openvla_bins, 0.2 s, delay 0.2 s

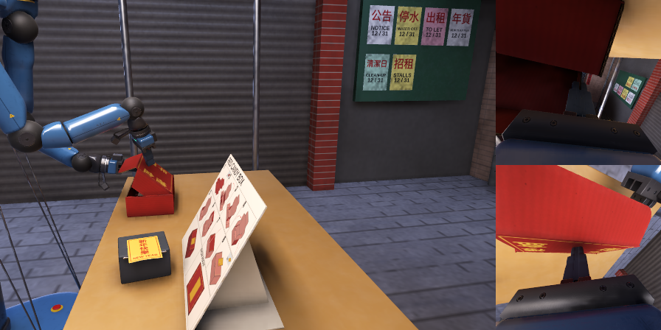R -364 -12 1330, 10 80 60, -61 -42 67, 0. L -429 12 1446, 96 10 26, -23 -20 95, 2. Base. Camera 502, 1 -97 -26

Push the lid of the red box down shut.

128 128 128 128 128 128 0 128 128 128 128 128 128 76 128 128 128
